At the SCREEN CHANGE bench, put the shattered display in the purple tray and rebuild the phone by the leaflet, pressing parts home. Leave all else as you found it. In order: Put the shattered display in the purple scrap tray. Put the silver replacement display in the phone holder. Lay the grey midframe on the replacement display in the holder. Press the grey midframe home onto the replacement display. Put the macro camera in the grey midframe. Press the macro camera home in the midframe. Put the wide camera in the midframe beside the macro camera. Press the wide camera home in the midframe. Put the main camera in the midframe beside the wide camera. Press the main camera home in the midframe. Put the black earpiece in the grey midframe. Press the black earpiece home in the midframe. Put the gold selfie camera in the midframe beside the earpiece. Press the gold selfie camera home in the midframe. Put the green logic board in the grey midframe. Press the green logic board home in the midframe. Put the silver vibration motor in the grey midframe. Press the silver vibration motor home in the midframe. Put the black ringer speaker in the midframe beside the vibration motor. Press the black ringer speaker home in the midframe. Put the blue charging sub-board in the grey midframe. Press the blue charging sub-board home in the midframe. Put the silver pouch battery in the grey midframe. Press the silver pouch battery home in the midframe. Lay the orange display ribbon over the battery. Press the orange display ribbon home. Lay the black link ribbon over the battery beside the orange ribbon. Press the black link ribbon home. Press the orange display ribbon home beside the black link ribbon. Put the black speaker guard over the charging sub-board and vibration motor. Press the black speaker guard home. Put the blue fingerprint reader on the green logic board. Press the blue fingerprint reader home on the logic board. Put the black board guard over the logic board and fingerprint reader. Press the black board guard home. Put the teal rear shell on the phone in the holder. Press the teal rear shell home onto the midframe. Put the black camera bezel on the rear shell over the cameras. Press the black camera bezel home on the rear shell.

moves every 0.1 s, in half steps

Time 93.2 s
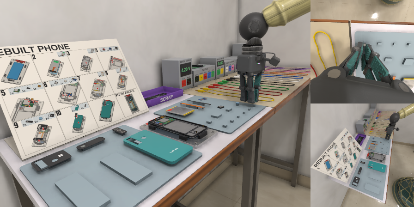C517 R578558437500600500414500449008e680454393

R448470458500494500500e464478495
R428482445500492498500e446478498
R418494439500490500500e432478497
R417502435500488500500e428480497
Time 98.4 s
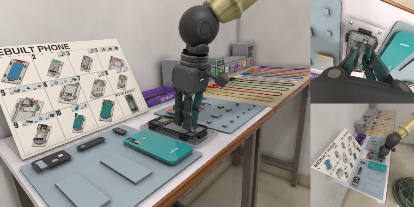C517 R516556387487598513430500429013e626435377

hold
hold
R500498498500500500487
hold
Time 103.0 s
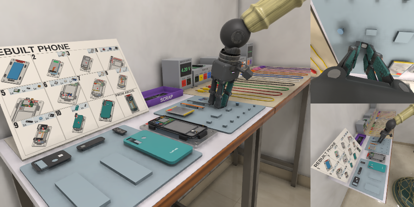C517 R552560439486596524414500448019e657443389

hold
hold
R500498500
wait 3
R500488498
R498474496
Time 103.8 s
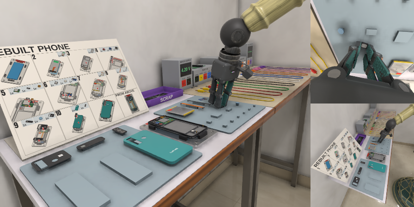C517 R552559439486596524414500448018e657443388

R489462482500506500500e501486484
R479458465500514500500e483474469
R468470447500532500500e444454448
R461486432500552498500e407442430
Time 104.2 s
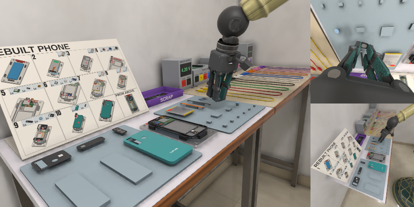C517 R548552432489596525408500460018e652437381

R453498422500560498500e389444421
R449500416500560500500e387452417
R452500412500560500500e391462415
R450500410500560500500e397472418
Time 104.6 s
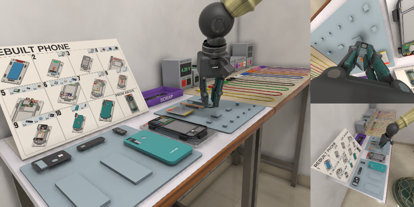C517 R539551416500596528400500499018e628426362

R448500412498560500500
R449500414498558500500
R453500418500558500500e419494427
R457498426500558500500
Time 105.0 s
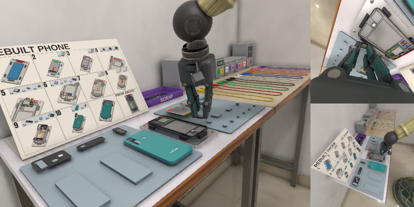C517 R527551394514596524413500548018e607423344

R466502443498548502500
R476504459498534502500
R485508471498518500500
R487510479500504500500
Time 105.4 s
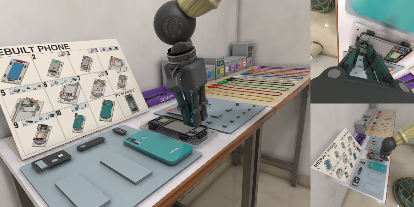C517 R521552384520596519429501570018e597423335

R490512488
R498510494e498502508
R500506500e502502510
R500504502
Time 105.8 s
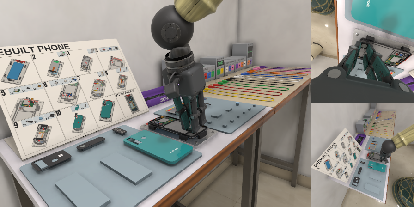C517 R520554382520596520429500570018e596424335

hold
hold
hold
hold
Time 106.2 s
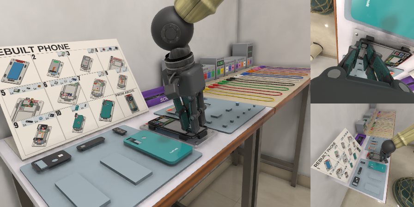C517 R520555382519596519429500570018e596424335

hold
R500502498
R502506498
hold
R500504500
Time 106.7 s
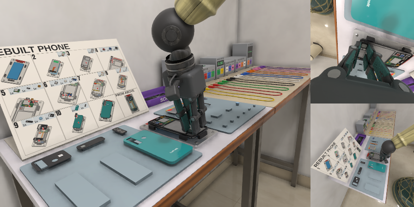C517 R520555382519596519429500570018e596424335

hold
hold
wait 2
R500500500500500500504
hold
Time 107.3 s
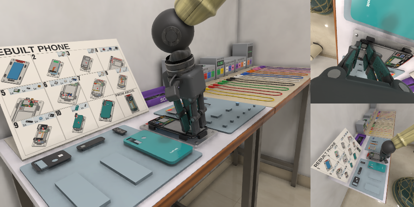C517 R520556382520596519429500570019e595424335

hold
hold
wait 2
R500490500500496500500
R498482500500490500500
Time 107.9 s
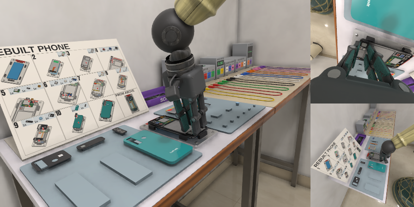C517 R520555382519596520428500569023e596424335

R496486500498470502500
R494496502498448502500e538496538
R492502504496438502500
R492500504496436502500
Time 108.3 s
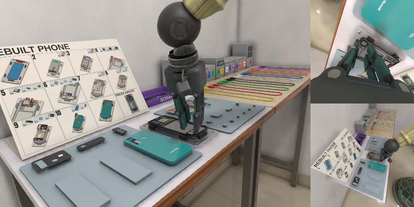C517 R518554383511597523409501541023e603423342

R490500502496436502500e546506558
R492500500496436502500e547512566
R492502504496438502500e547518568
R492500504496438500500e545522570
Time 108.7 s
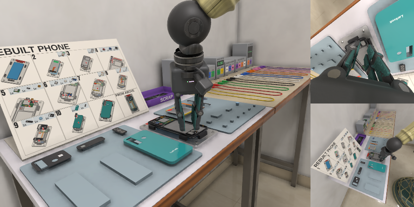C517 R516554383499597522400500493023e613426356

R492500502496438500500e543526572
R492500502494438500500e541532574
R492500502496440498500e537536572
R492500502496444498500
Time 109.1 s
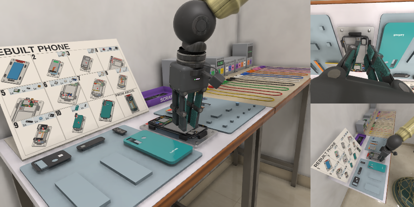C517 R515554384490598516415500448023e622433372

R494500500498456498500
R496500500498470500500
R496500498498484500500
hold
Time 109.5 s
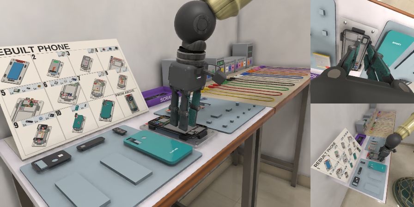C517 R514554384488598512430500428023e625437380

hold
hold
R498506496
R496512494500502500477
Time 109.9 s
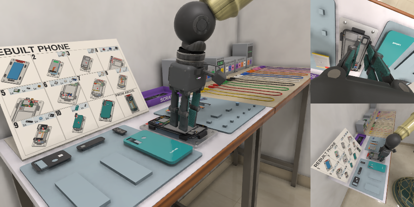C517 R514555384488599512430500428023e625437380

R496510496
hold
hold
hold
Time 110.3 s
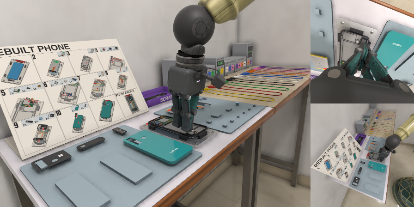C517 R513556383488599512430500429000e624437379

R500506498
R500510498502500500500
R500512500
R500510500502500502500
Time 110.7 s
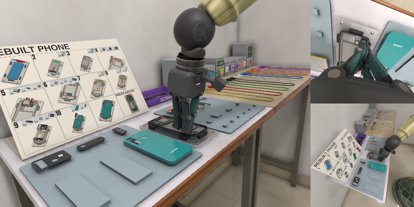C517 R513557383488598513430501429000e623437379

hold
hold
hold
R500496500500500500500e506506508
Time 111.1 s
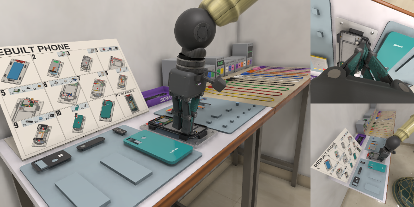C517 R513557383487598513430500429000e623437378

R502484504498498498500e514506511
R509474522498490498500e529510521
R516474539500478500500e546520538
R520486543498458500500
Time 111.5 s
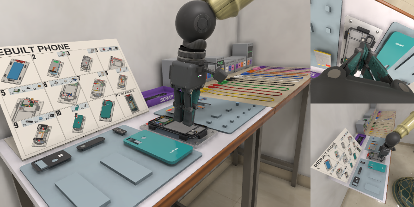C517 R515553388487599511436500423000e629440384

R518496545498442498515
R522500553500436498500
R526500559500434498500e559570570
R529500563500432498500e555574566
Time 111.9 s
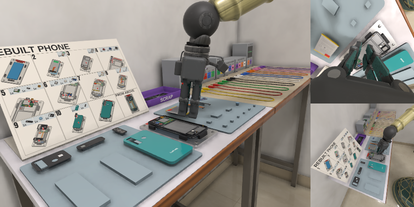C517 R520552399485599504478500402015e641453399

R529500567500432498500e548568556
R527500565500434496500e540562546
R527500563500434496500e532558539
R527500563500434498500e529552533
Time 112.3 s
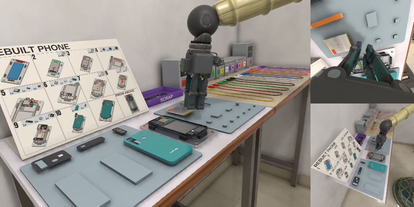C517 R526553414487599496529500404015e651467410

R529500565502434498500e525548529
R529500565502434498500
R527500563502434498500
R529500563504434498500
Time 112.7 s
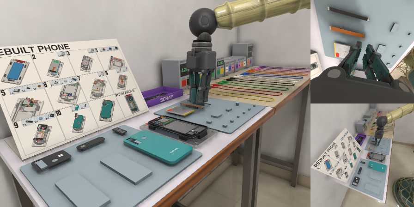C517 R533553429492599491572500431015e655477416

R529500563504434498500
R529500565504432498500e505534516
R527502565504434498500e505534516
R529500567502434500500
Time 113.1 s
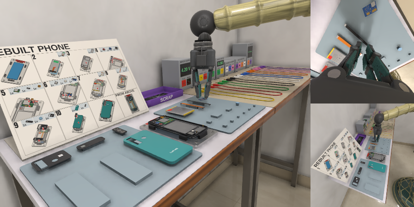C517 R539553444498600491597500475015e657484419

R527500563504434500500
R524500553504434500500
R518502543504436498500
R516506539504452500500e502518508
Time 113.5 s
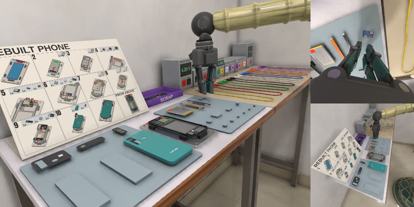C517 R545553456502600492597500524015e657488421

R517512537502468500500e506518506
R513520527502484500500e504516506
R505524514
R502520504
